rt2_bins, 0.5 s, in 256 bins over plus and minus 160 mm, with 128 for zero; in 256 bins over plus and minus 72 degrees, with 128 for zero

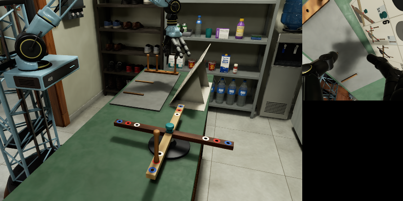R 712 421 208, 3 -5 -100, 74 -67 5, 69, tips 0 -47 176, 30 125 157, 0 45 177, -30 124 157. Base. Camera 883 -958 574, -19 87 -45, 98 21 0

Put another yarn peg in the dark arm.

0 135 225 119 128 128 134 139 128 128 128 128 128 128 128 128 128 128 128 128 128 128 128
